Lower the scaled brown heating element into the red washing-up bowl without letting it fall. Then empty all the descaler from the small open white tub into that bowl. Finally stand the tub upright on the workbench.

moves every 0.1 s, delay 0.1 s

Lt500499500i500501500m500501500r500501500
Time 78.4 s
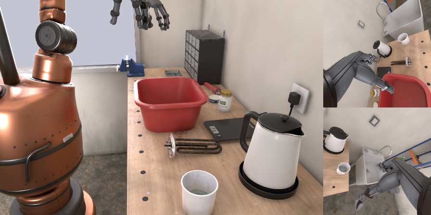C526 R483516383499600500579500439080t513490603i518589604m503590605r489590602e385469403 L490529475500600500421500561081t513510603i518411604m503411605r489410602e401464510

R496500497500501500500 L501501499500498500500t500496501i500502501r500504500
R489500493500502500500 L502503498500495501500t500481504i500511503m500508501r500504500
R478499485500503500500 L504506495500491501500t500498501i500503501m500504500
R467499477500505500500 L507509492500486502500
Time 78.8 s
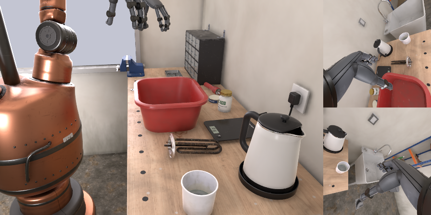C526 R478516379499600499577500437080t513490603i518589604m503590605r489590602e381467402 L491531474498600500417499555070t513500606i518418606m503416606r490414602e401463509

R460500472500507500500 L508510491500483503500
R457500470500507500500 L508511491501482503500m500499500
R456500469500507500500 L509511492501481502500
R456500469500508500500 L509511492500481502500
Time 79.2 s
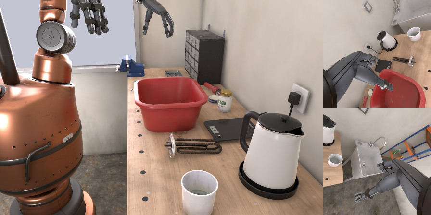C526 R460516366500600500570500429080t513490603i518589604m503590605r489590602e365463397 L495536470494600500405494531079t513506605i518415606m503415605r489414602e406461503

R458500471500507500500 L508510492500481502500
R461500473500506501500 L508510492500481503500
R469500478500505501500 L508510492500481503500
R480500486500504500500 L509511493500481503500
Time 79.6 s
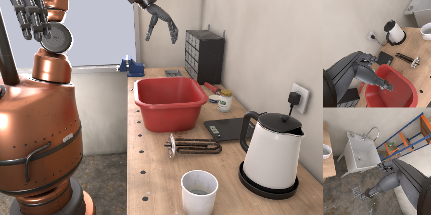C526 R443516354499600500563500422080t513490603i518589604m503590605r489590602e351462393 L498540466490599498401490503079t513506604i518415606m503415605r489414602e414462499

R490500492 L509511493500481503500
R496500497 L509510493500480502500
L508509493500480502500
L508509493500481502500
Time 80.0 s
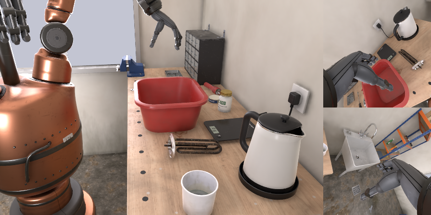C526 R440516352500600500562500421080t513490603i518589604m503590605r489590602e349462392 L502545463487599496404486474079t513506604i518415606m503415605r489414602e426465502

L507510493500481503500
L507511493500481503500
L508512492501481503500
L508513493501481503500
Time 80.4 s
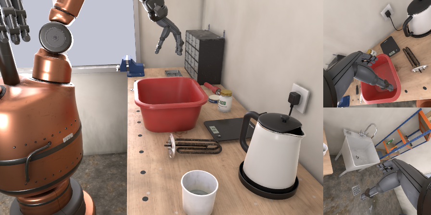C526 R440516352500600500562500421080t513490603i518589604m503590605r489590602e349462392 L505550460484598492417483448079t513506604i518415606m503415605r489414602e441472503

L508514493500481502500e531519497
L507516493500482502500e529520495
L507518493500482503500
L508520492500481503500
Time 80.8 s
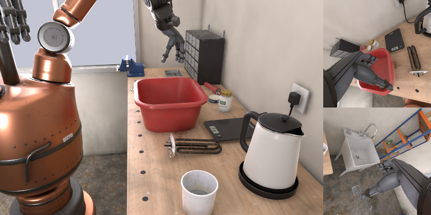C526 R440516352500600500562500421080t513490603i518589604m503590605r489590602e349462392 L509557457483598488435480426079t513506604i518415606m503415605r489414602e453481500

L508523492501481503500
L507526493501482503500
L507529493500482502500
L507532493500481502500
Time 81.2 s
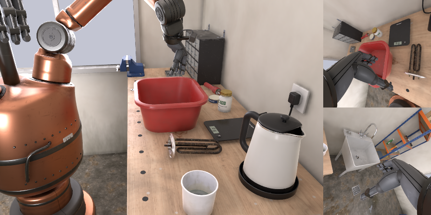C526 R440516352500600500562500421080t513490603i518589604m503590605r489590602e349462392 L512568453483597484460478411079t513506604i518415606m503415605r489414602e464491494

L507536493500481503500e523531487
L508540493500482503500
L508544494501482503500
L507548494501481502500
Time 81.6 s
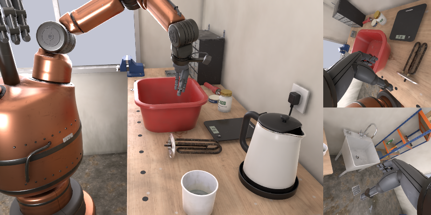C526 R440516352500600500562500421080t513490603i518589604m503590605r489590602e349462392 L516586450484597480488478403079t513506604i518415606m503415605r489414602e474505488

L505549494500482502500e516539487
L505548495500484502500e514541489
L504539497500488502500
L502526498500493501500
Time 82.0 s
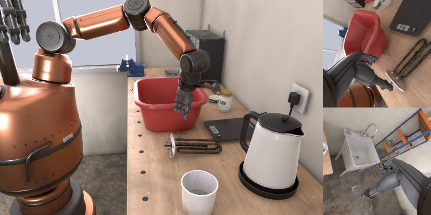C526 R440516352500600500562500421080t513490603i518589604m503590605r489590602e349462392 L518606448485596477512479403079t513506604i518415606m503415605r489414602e480522482

L501513499500497500500
L500504500
hold
hold
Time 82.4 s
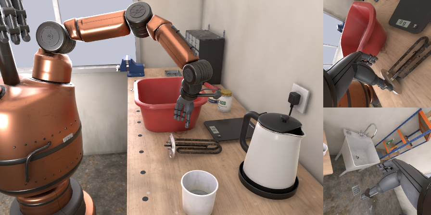C526 R440516352500600500562500421080t513490603i518589604m503590605r489590602e349462392 L518610447486596477515479403079t513506604i518415606m503415605r489414602e480524481

L500501500t500499500m500501500r500501500
L499506499t500489500i500511500m500511500r500512500
L498514497500499500500
L498525496t500497501i500499500m500499500r500504500
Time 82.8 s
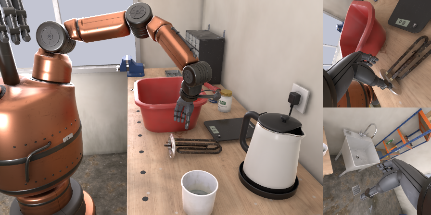C526 R440516352500600500562500421080t513490603i518589604m503590605r489590602e349462392 L518613447486596477515479404062t513498605i518425606m503423605r490424602e480526480

L498534495t500484500i500506500m500503500r500502500
L498535495t500496500i500501500m500502500
L498531495t501483498i500510499m500508499e501525494
L498525496t502474494i499515499m500510499
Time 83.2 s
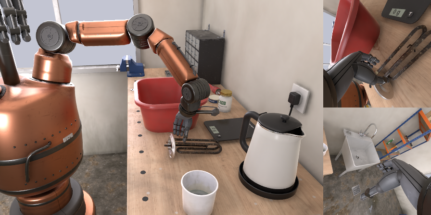C526 R440516352500600500562500421080t513490603i518589604m503590605r489590602e349462392 L517627444486596476516479404049t513488605i518427606m503426605r490425602e481537476

L498520498t500503499i500499499m500502500
L499513499t499516500m500497500
L500507499
L500503499
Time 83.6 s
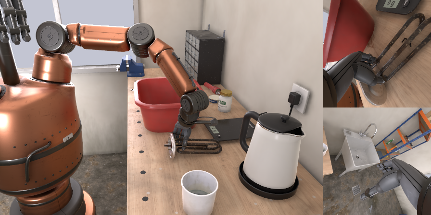C526 R440516352500600500562500421080t513490603i518589604m503590605r489590602e349462392 L517634444486596476516479404052t513492605i518428605m503427605r490425602e481542474

L499501500t500503500
hold
hold
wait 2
Lt500495500i500506500m500505500r500505500
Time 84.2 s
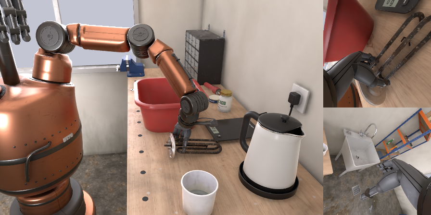C526 R440516352500600500562500421080t513490603i518589604m503590605r489590602e349462392 L517634444486596476516479404056t512495604i518427605m503426605r490425602e481542474

hold
Lt500495500i500505500m500505500r500505500
Lt500496500i500505500m500505500r500505500
Lt500496500i500505500m500505500r500505500
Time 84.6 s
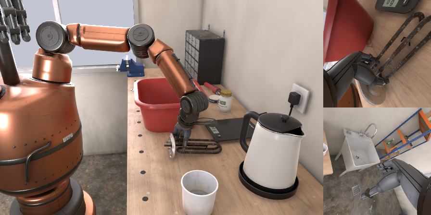C526 R440516352500600500562500421080t513490603i518589604m503590605r489590602e349462392 L517634444486596476516479404044t513490605i518433605m503432605r490432602e481542474

Lt500496500i500505500m500505500r500505500
Lt500496500i500505500m500505500r500505500
Lt500496500i500505500m500505500r500505500
Lt500496500i500505500m500505500r500505500
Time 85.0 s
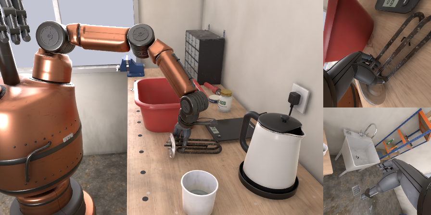C526 R440516352500600500562500421080t513490603i518589604m503590605r489590602e349462392 L517634444486596476516479404033t513485605i518440605m503439605r490438602e481542474

Lt500496500i500505500m500505500r500505500
Lt500495500i500505500m500505500r500505500
Lt500495500i500505500m500505500r500505500
Lt500495500i500505500m500505500r500505500
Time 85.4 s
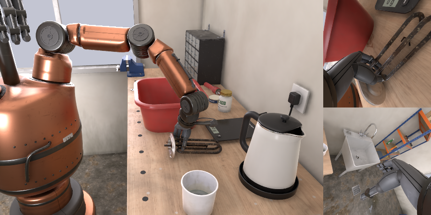C526 R440516352500600500562500421080t513490603i518589604m503590605r489590602e349462392 L517634444486596476516479404022t513481605i518446605m504445605r490444602e481542474

Lt500494500i500505500m500505500r500505500
L500500500t500494500i500505500m500505500r500505500
Lt500494500i500501500m500505500r500505500
Lt500499500m500505500r500505500
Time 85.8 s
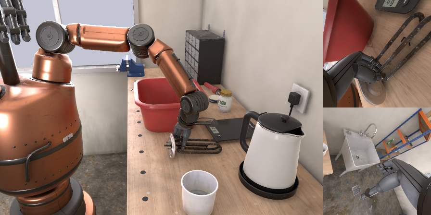C526 R440516352500600500562500421080t513490603i518589604m503590605r489590602e349462392 L517634444486596476516479404014t513477605i518449606m504451605r490450602e481542474

Lt500494499i500504499m500501500r500506500
Lt501487496i500509497m500502498
Lt502479493i499512496m500504497r500503499
L500497500t502478492i499512495m500505497r500504498
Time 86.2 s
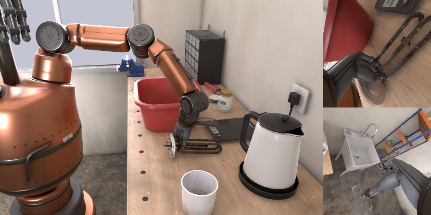C526 R440516352500600500562500421080t513490603i518589604m503590605r489590602e349462392 L517634443486596477516479404010t513474604i518451605m503452605r489454603e481542474

L500493500t501481493r501505498
L500484500t501483494i500512496r501504498
L500473500
L500463501
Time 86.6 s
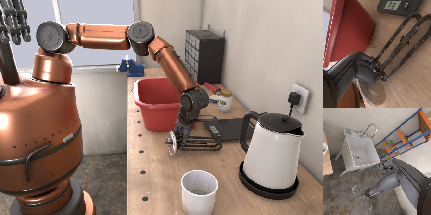C526 R440516352500600500562500421080t513490603i518589604m503590605r489590602e349462392 L517628443486596477516479404008t514473603i518451605m503452604r490456602e481537475

L499458501t500483494r500502499
L499462500e498477509
L500472500e498485507
L500484501
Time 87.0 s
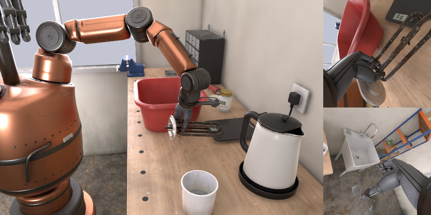C526 R440516352500600500562500421080t513490603i518589604m503590605r489590602e349463392 L517613444486596477516479404008t513473603i518451605m503452604r490455602e480527479

hold
hold
hold
L500490500
L500480501
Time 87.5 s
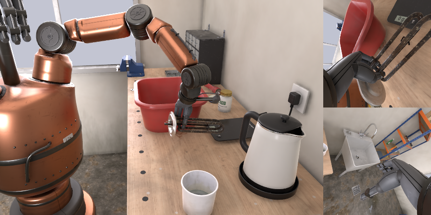C526 R440516352500600500562500421080t513490603i518589604m503590605r489590602e349463392 L517611444486596477516479404008t513473603i518451605m503452604r490455602e480525479

L498466505499499500500
L495456512499496500500
R499499501 L493455525500493500500e490467526
L490463536500489500500
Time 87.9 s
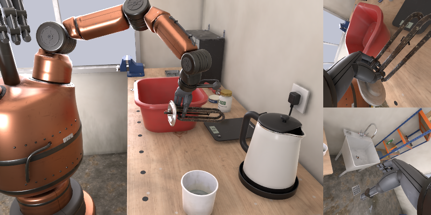C526 R440516352500600500562500421080t513490603i518589604m503590605r489590602e349463392 L516596447487596475520478404008t513473603i518451605m503452604r490455602e477513486

L488475545500486500500t499483495
L486486550500485500500
L485493553500484500500
L485497553500483500500e483484534
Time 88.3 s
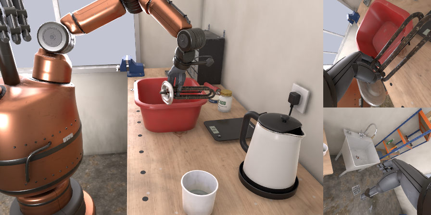C526 R440516352500600500562500421080t513490603i518589604m503590605r489590602e349463392 L510587467493596473539478411009t512473604i518452605m503452604r489455602e469501501

L485498553500483501500e482487532
L486499553500483501500e481487528
L486503553500483500500e482490525
L486509551500484500500
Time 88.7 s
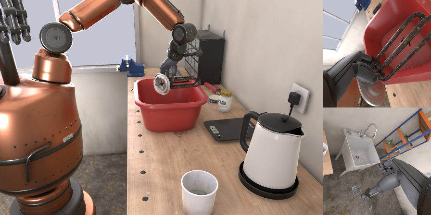C526 R440516352500600500562500421080t513490603i518589604m503590605r489590602e349462392 L504587491500596472561478424009t512473604i518452605m503452604r489455602e461496514

L487521544500485500500
L490533535501487500500
L494543521501491500500
L498547509500494500500e514531510
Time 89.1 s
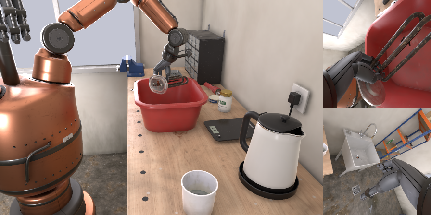C526 R440516352500600500562500421080t513490603i518589604m503590605r489590602e349463392 L499599508506596473576478439009t512473604i518452605m503452604r489455602e461501521

L499545502500496500500e515533507
L499540500500497500500e513530503
L500535499e511526501
L499531500t501482494
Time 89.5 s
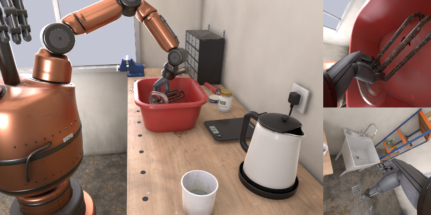C526 R440516352500600500562500421080t513490603i518589604m503590605r489590602e349462392 L499619509507596473580479444009t512473604i518452605m503452604r489455602e467515523

L500526500500499499500
L500523500
L500517500
L499513500
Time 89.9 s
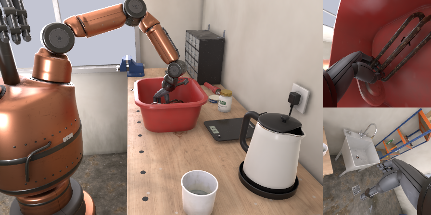C526 R440516352500600500562500421080t513490603i518589604m503590605r489590602e349462392 L499631509507596473580478444009t512473604i518452605m503452604r489455602e470523522

L499508500
L499504500
hold
L500502500
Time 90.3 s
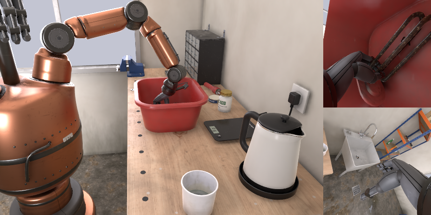C526 R440516352500600500562500421080t513490603i518589604m503590605r489590602e349462392 L499634509508596473580478444007t512472603i518452605m503453604r489455602e471524522

hold
Lt502484495i498511495
hold
hold
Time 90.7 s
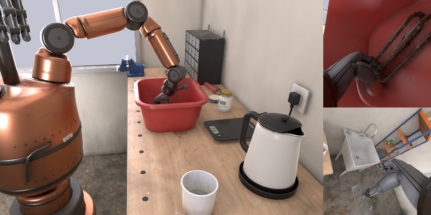C526 R440516352500600500562500421080t513490603i518589604m503590605r489590602e349462392 L499634510508596473580478444006t512472603i517453604m503454603r489455601e471524522

Lt501489497i500507498m500501500
L500500499500500500500t500497499i501502500r500501500
L500498500t500501500i501498500m500498500r500498500
L499496500t500503500i500497500m500496500r500496500
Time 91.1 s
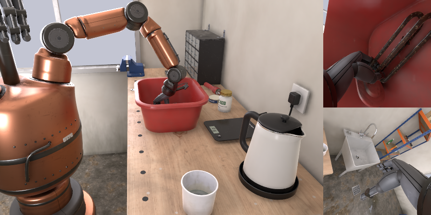C526 R440516352500600500562500421080t513490603i518589604m503590605r489590602e349462392 L499634509507596473580478444008t512474603i517452604m503454603r489456601e471524522

L499494501t500504500i500494500m500492501r500496500
L499492501t500519501i500480501m500480502r499478501
L499491502t501531499i500469500m500476502r500473501
L499490502t501531497i500477500m500481501r501478501e496494504
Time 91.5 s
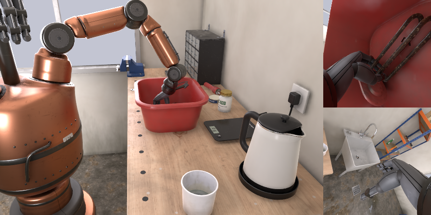C526 R440516352500600500562500421080t513490603i518589604m503590605r489590602e349462392 L499631510508596473580478444035t512486605i517438605m503439605r489441603e470522522

L500488502t500511499i500490500m500487500r501487500e495492504
L500484502t501498501r500493499e495488502
L499475501t501493502m500496500e493481502
L499466502t500495501e490474501
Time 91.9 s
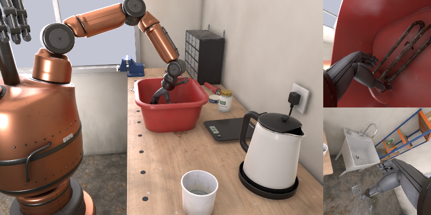C526 R440516352500600500562500421080t513490603i518589604m503590605r489590602e349462392 L499625510508596473580478444069t513503604i517421605m503423605r490423602e467516523

L498456503r500499500e486468500
L499448501500501500500e483464498
L500447493501505500500e483463493
L500451482502509499500e487467487
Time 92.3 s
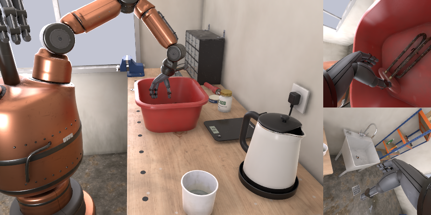C526 R440516352500600500562500421080t513490603i518589604m503590605r489590602e349462392 L498605511508596474579478443066t513500605i517422606m503422605r489421602e461501522

L502464470503513498500e494477483
L503479462503516498500
L504490458504518498500
L504496458504519498500
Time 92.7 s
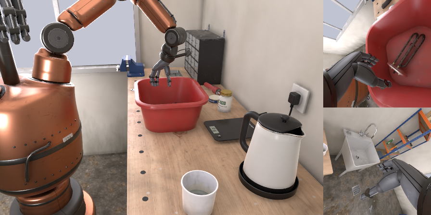C526 R440516352500600500562500421080t513490603i518589604m503590605r489590602e349462392 L499591497505597477564479426066t513500605i517422606m503422605r489421602e460494514

L504499459504518498500
L503499461504518498500
L503498461503518497500e510505480
L503498461503518497500e510506480
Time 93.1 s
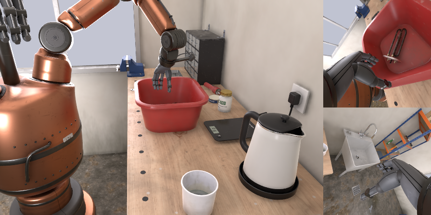C526 R440516352500600500562500421080t513490603i518589604m503590605r489590602e349462392 L501591480502598482540482410066t513500605i517422606m503422605r489421602e465495504

L503499462504518498500e510507478
L503498462504518497500e510507476
L503498462504518497500
L503498463504518498500
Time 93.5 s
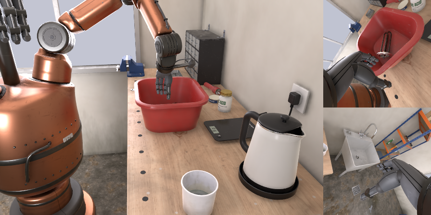C526 R440516352500600500562500421080t513490603i518589604m503590605r489590602e349462392 L502590463502599487513487402066t513500605i517422606m503422605r489421602e470498494

L503499463504519498500
L503499463503519497500
L502498463503518497500
L502498462504518497500
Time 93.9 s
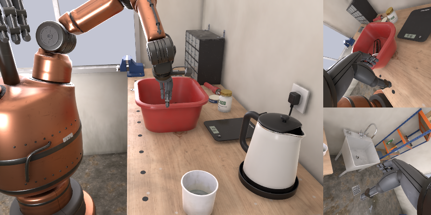C526 R440516352500600500562500421080t513490603i518589604m503590605r489590602e349462392 L504590446502600492484493402066t513500605i517422606m503422605r489421602e472501482

L503499461504518497500e503511474
L503499461504518498500
L503500462504518498500
L503501461503518497500
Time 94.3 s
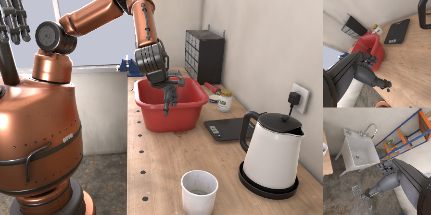C526 R440516352500600500562500421080t513490603i518589604m503590605r489590602e349463392 L506589429504600498458500409066t513500605i517422606m503422605r489421602e472506469

L502503460503518497500
L502505460504518497500
L503508459504518497500
L503509459503518498500e497518473
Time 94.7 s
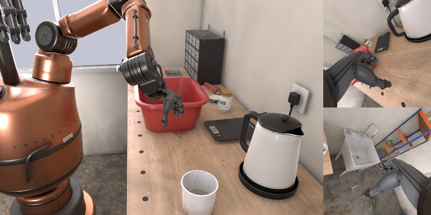C526 R440516352500600500562500421080t513490603i518589604m503590605r489590602e349463392 L507591412508600502434507425066t513500605i517422606m503422605r489421602e471511456

L503511459503519498500
L503513459503519497500
L502516459504518497500
L502518459504518497500
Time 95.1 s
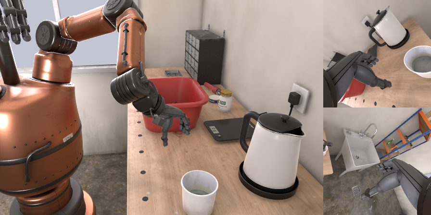C526 R440516352500600500562500421080t513490603i518589604m503590605r489590602e349462392 L509597393512599504416513447066t513500605i517422606m503422605r489421602e468520444

L503519461503517497500
L503519466502516498500
L502515476502512498500
L500509485501507499500
